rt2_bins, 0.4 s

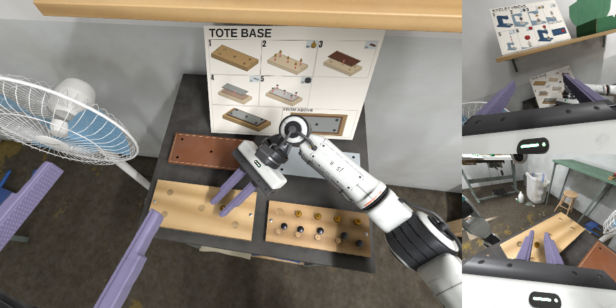R 529 35 68, -26 80 -54, 95 31 0, 27. L 488 148 424, 75 -66 -7, -66 -75 -7, 128. Base. Camera 364 10 691, 42 -6 -90, -31 -95 -8

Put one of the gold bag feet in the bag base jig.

0 128 127 136 116 127 73 202 128 128 128 128 128 128 0 128 128 128
